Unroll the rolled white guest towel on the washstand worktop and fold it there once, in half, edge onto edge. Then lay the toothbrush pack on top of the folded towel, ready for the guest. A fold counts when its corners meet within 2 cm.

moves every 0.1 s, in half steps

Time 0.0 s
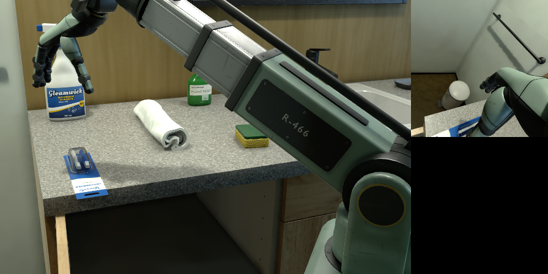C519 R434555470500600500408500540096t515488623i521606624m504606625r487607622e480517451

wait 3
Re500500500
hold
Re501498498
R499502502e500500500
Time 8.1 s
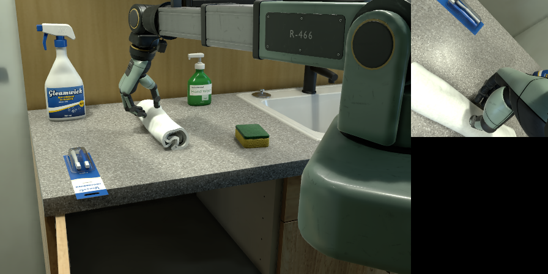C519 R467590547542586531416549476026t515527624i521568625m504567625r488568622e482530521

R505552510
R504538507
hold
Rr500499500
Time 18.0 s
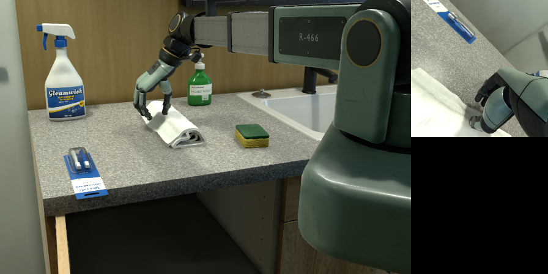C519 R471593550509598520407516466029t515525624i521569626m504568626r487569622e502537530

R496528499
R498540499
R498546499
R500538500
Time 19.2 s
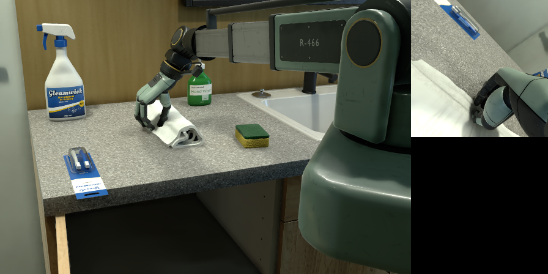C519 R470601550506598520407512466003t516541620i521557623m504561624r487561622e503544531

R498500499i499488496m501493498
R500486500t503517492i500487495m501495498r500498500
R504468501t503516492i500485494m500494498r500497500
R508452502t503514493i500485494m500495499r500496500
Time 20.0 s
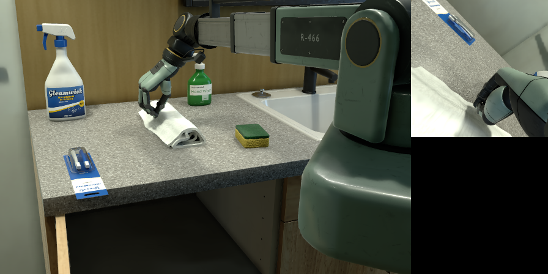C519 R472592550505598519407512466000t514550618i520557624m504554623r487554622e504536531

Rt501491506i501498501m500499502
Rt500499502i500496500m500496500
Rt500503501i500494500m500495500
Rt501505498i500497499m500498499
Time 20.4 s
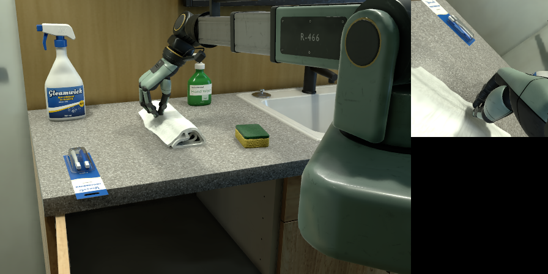C519 R472592550506598519407512466000t515542624i521554626m504552625r487551622e504536531

Rt501507497i500496498m500499499r500501500
R496502499495500503500t501499499i500505500m500505500r500507500
R494504498491500503500t500487501i500512501m500512501r500513500
R494506498486500506500t500481501i500515501m500516501r500517500
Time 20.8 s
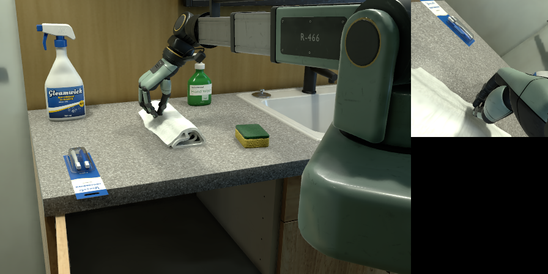C519 R472593550505598518407511465002t515540624i521558626m504557625r487557622e505537532

R494506498486500506500i500512500m500513500r500511500
R494506500486500506500t500491500r500507500
R492504498486498506500
R492506500486498506500
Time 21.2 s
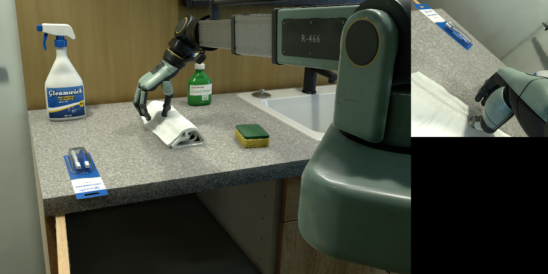C519 R470594550501600510407505464030t515524624i521570626m504569625r487569622e505539536

R494510498486498506500
R496524499
R498536499
R498548499
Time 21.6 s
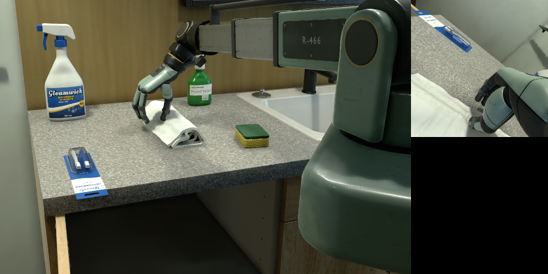C519 R470597549499600503407500463031t515524624i521570626m504570625r487570622e505543538

R498546499
R498532499
Rt500501500i500498500m500499500r500498500
Rt500504500i500494499m500496500r500495500
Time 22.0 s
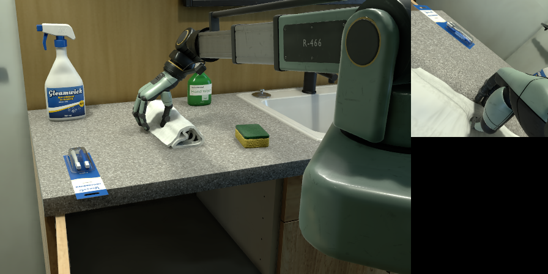C519 R470601549499600504407501464030t514525624i521570626m504569625r487569622e505546538

Rm500495500
Ri500496500
Rt501499500i500501500m501500500r500498500
Rt502506499i500497499m500499499r500496500
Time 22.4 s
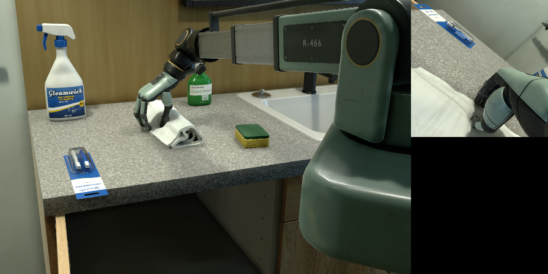C519 R470601549499600504407501464023t514527624i521565625m504565625r487564622e505546538

Rt501500500i500499500m500499500r500499500
R498514501t502509499i500494499m500497499r500497500
Rt502516496i500491498m500495499r500497500
Rt503520494i499489496m500494498
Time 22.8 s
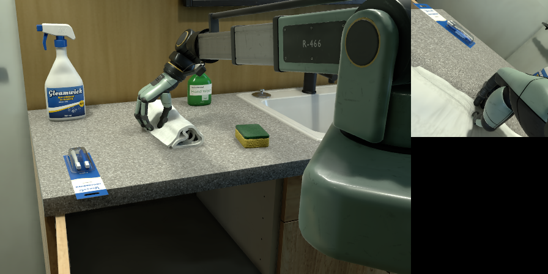C519 R470602549499600504407501464012t515533622i521559624m504562624r487561622e505547538

Rm500495498r500497500
Rt503519492i499488496m500493498r500497500
Rt503520491i500487495m500494498
R503490503t503520491i500486495m500494499r500497500
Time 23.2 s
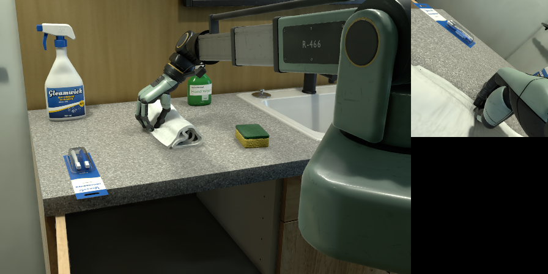C519 R470603549499600503407500463000t515542620i520556623m504557623r487557622e505548539

R507474504t503522490i499484494m500493498r500497500
R513456506i499483494m501492498r500496500
R515446505t503522489i499482493m501491497
R511454503t504521489i499481492m501490496r500496499
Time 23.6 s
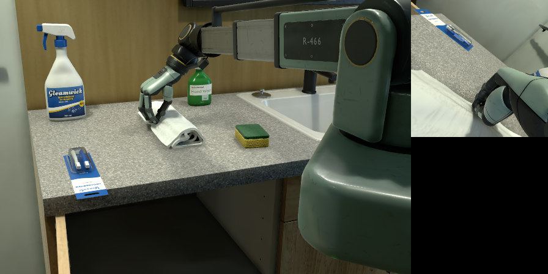C519 R471597550499600503407500464000t516548619i522552624m504556624r487553622e506543539

Rt503518491
Ri498484493m500489496
Rt504518491r500498500
Rt504518490i498482492m501489495
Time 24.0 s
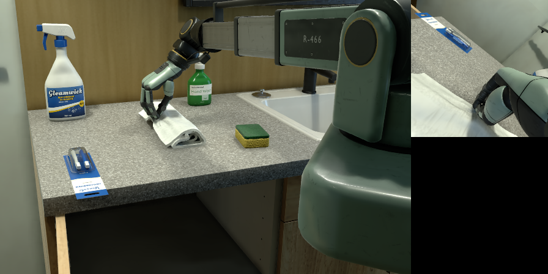C519 R472594550499600503407500463000t514549619i521552624m503555625r487550621e507540539

Rt505520490m502489495r500498500
R502496501t505517492i499484493m502490495
R510482503504502495500t503511496i498489495m501492496r500498500
R520464508509502492500t503506498i499490496m500493497
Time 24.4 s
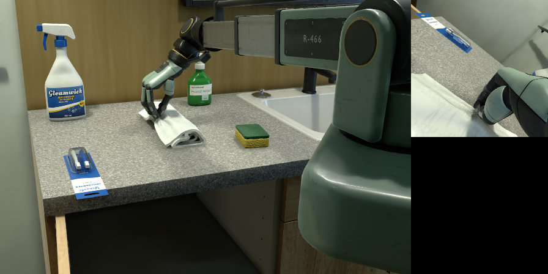C519 R473593550500600504407501464000t514548620i520553625m504554626r487548621e507540539

R528446511512502487500t503504499i502490496m500494497
R534434512515502486500t503502500i500492498m501495498
R533430510515502484500t502500500i500494498
R531426509515502484500t502500500i499495498
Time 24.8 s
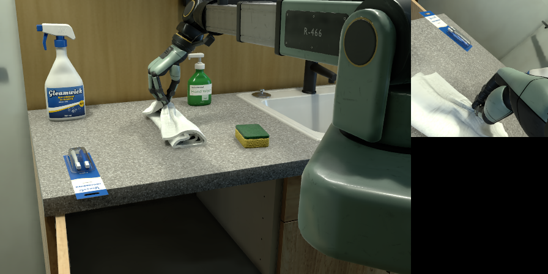C519 R478583552507599512407511465000t514545622i522552625m504552625r487547621e509530537

R523424507515502484500t502500500m500498499
R515422505515502484500i499496499
R510424503515502486500t502500501
R508430502514502488500t502499501i500496499
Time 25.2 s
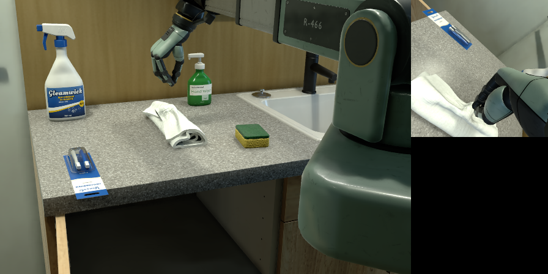C519 R482570554516597520408522468000t514544622i521552626m504552625r487547621e508517534

R504452501
R502474501506500495500r500503500
R500492500
hold
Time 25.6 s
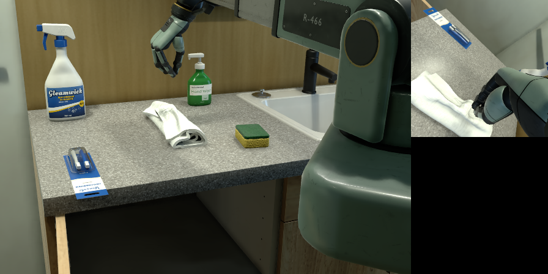C519 R482566554519595523408525469000t514544622i522552626m504552625r487550621e507512532

Rt501498501i499497499m500499500
hold
R493512502498500499500t501496501i499499499m500501500r500503500
R480534502496500499500t501489502i500508501m500509501r500509501
R463564504492500498500t501480502i500516501m500517501r500520501
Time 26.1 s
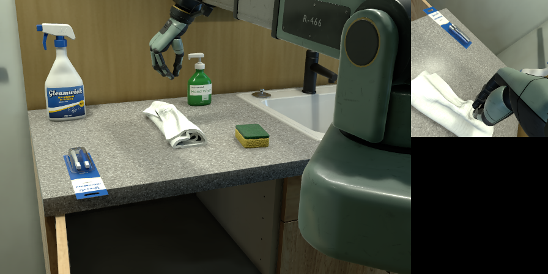C519 R481569554519596522409525468004t514537624i521556626m504557626r487556622e507513532

R448594505489500495500t501481501i500519500m500519500r501516500
R444608506489500495500i500514499
R450610506491500495500t500494500r500507499
R467598505492500498500
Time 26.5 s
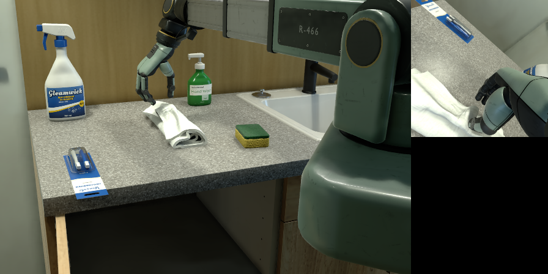C519 R473585555522596517409526467036t515521624i521573625m504573625r488572621e498526536

R482584503m500501500
R493572502
R500566500
R502552501
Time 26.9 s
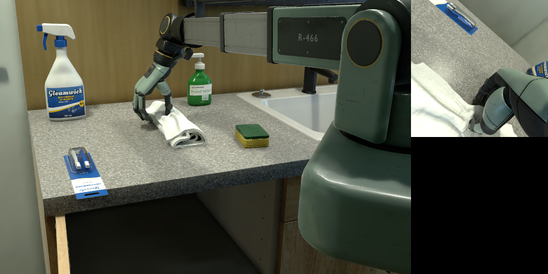C519 R472598555522596515409526467038t515520625i521573625m504573625r487574621e496538538

hold
hold
hold
R499504502t501504500i500497500m500496500r500497500
Rt501506500i500495500m500495500r500496500
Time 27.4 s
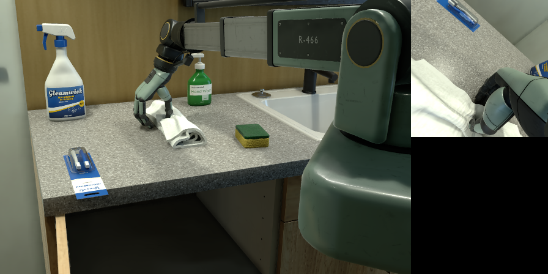C519 R472600555522596515409526467037t514521624i521572625m504573625r487574621e496541538

Ri500495500m500495500r500496500
Rt500506500i500495500m500495500r500496500
Rt500502500i500499500m500499500r500495500
Rt501510498i500496499m500498499r500493500
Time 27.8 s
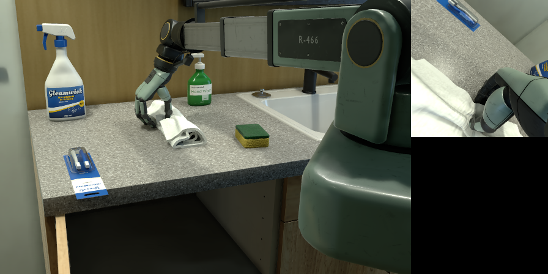C519 R472600555522596516409526467029t514523625i521567625m504567625r487568621e496541538

Rt501502499i500499500m500499500r500500501
Rt501510498i500496499m500498499r500499500
Rt501515496i500494498m500496499r500496500
Rt502521495i500491498m500495499
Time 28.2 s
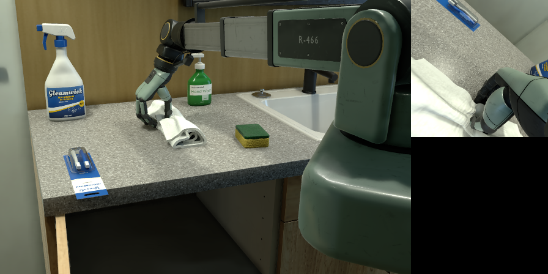C519 R472600555522596516409526467025t515525624i521564625m504565625r487565622e496541538

Rt503527491i499489496m500494498
Rt504529488i499487495m500493497r500498500
R500494500t504525489i499488496m500493498r500497500
R506476502i500487496m500494499
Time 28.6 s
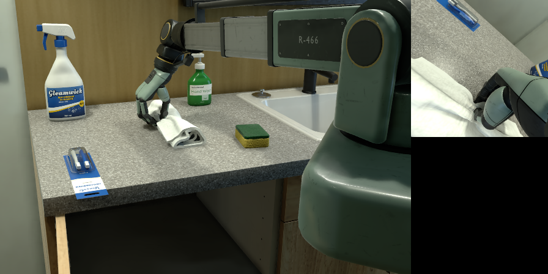C519 R472600555522596515409526467002t515541621i520558623m504557622r487560622e496541538

R513456506t504522490i500486495r500497500
R519440508t504523489i500483494m501494498r500497500
R520432508t503523489r500496500
R520434508t503524488i498482493m500494498
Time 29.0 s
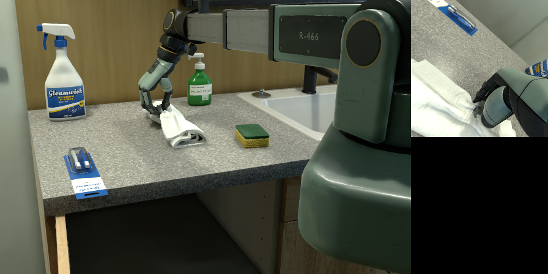C519 R474592556522596515409526467000t516542621i523558624m505555623r487556622e498534539

R515446507i497482493m500494498r500497500
R510468503t503525488i498481493m500493498
hold
Rt504526487i500480492r500498500
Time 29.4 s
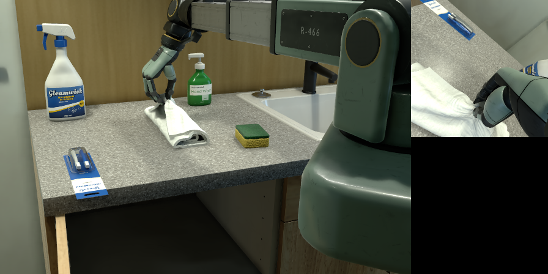C519 R476586557522596515409526467000t515541622i521557625m504554623r487553622e500528540

Rt504527486i498479491m501492497r500498500
Rt503528486
Rr500498500
R500498500i491483492m500491496
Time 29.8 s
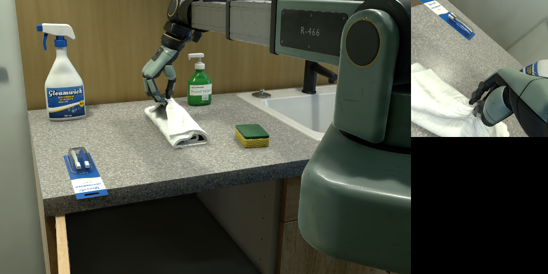C519 R476586557522596515409526467000t517543622i530554625m505554624r487551622e500528540

R504482501504500501500t503527486i490484493
R511458503505500504500
R519432506508500507500i492482492
R527414508512500508500i496479491
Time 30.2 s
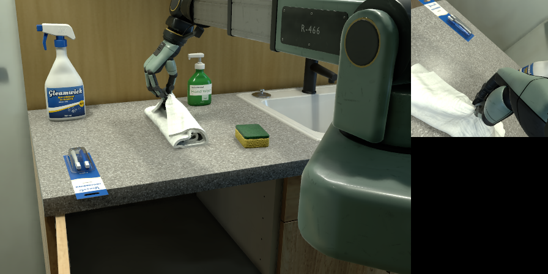C519 R478581557520596517409525467000t514544622i522556626m504554624r487550622e502524539

R526402510514498508500
R524396509514498508500t505527486r500499500
R519388508514498510500
R511380505515500511500
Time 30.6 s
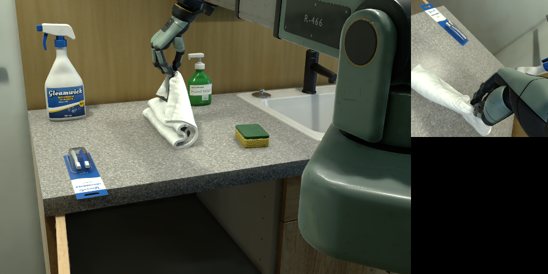C519 R482564559515596525408523468000t515543622i526555626m504554625r487550622e508511536

R507374504515500511500m501490496
R503372503517500512500
R503372503517498512500m500489495
R503374505517498513500r500499500
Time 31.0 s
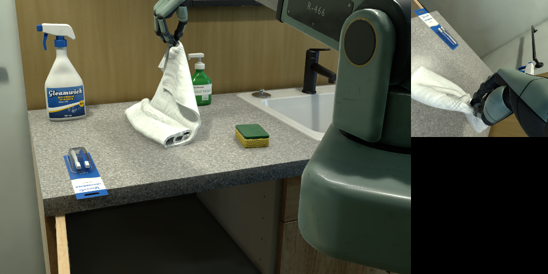C519 R482544560508594534407519470000t515543622i527555626m505554625r487549622e512495532

R523406520514498508500
R551450538511500503500t504528485
R577506555507502498500
R592546563504504495500
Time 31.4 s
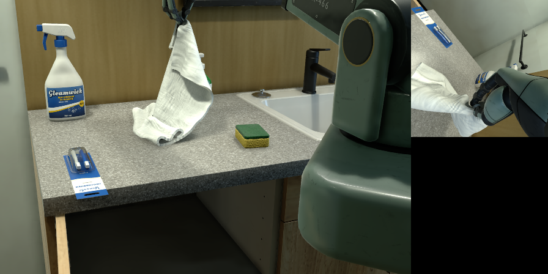C519 R489533565505591540406518471000t515543622i526555626m503554625r487549622e519486534

R592572561502504492500
R591586559502502492500
R590592556501502490500
R586596553501502490500
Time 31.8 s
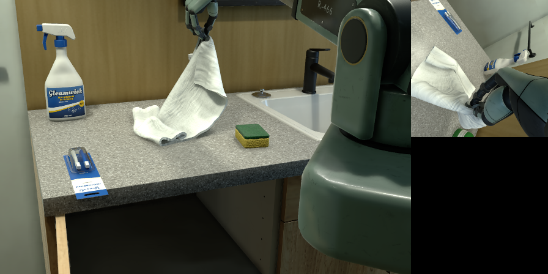C519 R504546575509591541406522472000t515543622i526555626m503554625r487549622e530497542

R585600549501504490500
R584602546502504492500
R580604545502504492500
R577608542500504492500
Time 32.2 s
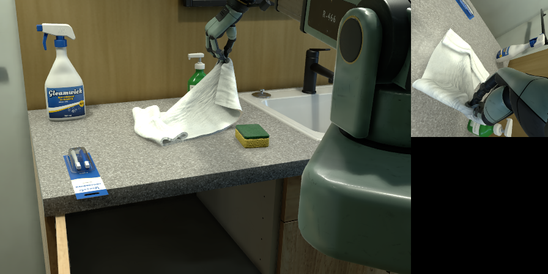C519 R518562583514590541407526474000t515543622i526555626m503554625r487549622e540510548

R572614539500502492500
R565618534502502492500
R560620531
R553622526502502494500
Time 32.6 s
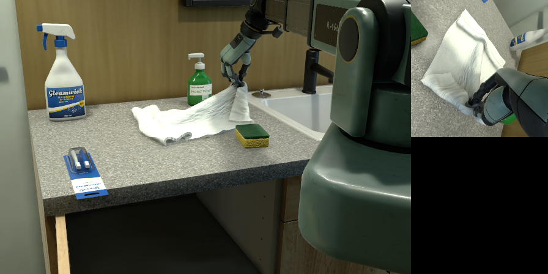C519 R528579589517589541408529476000t515543622i526555626m503554625r487549622e548526553

R546612520
R537596515501502496500
R524566509
hold
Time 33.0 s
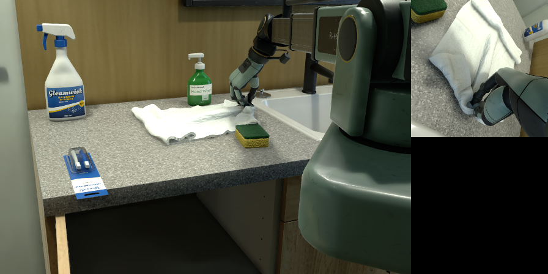C519 R536598593520589542408531477000t515543622i526555626m503554625r487548622e553540556

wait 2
R500500500
hold
Rt504527486i493481491m502490495
Rt503515493i494488494m501497497r500506500
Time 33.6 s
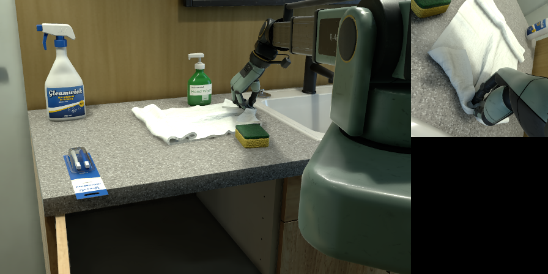C519 R537600593520589542408532477000t515543622i526555626m503554625r487548622e553541556

Rt501496500i495503498m501507499r500512500
R498498499t501485502i498510499m500512500r500515500
Rt502483503i498511500m501511501r501510499
Rt501485502i499509501m500507501r500508500
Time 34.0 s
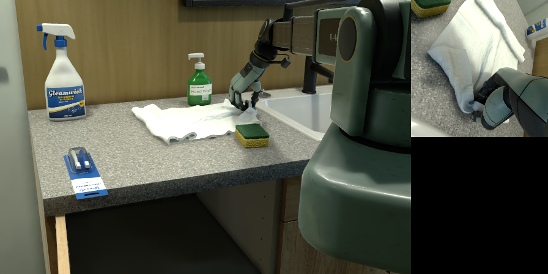C519 R537600593520588542408532477017t515532624i521564625m504565625r487563622e553541556

Rt500495501i499503501r500504500
Rm499500500
R498490499t500502500i500499500m500499500
R498466499498500499500
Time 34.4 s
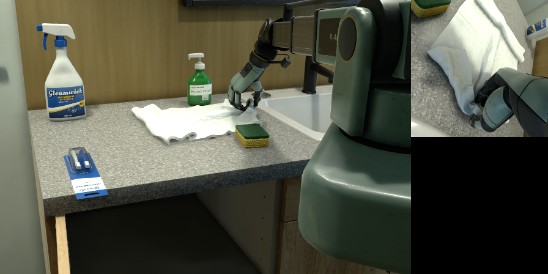C519 R537599593520588542408532477025t515526625i521567626m504567625r487567622e553541556

R489442495494500498500
R463430478490500497500
R431436458489498497500
R402462439489498497500
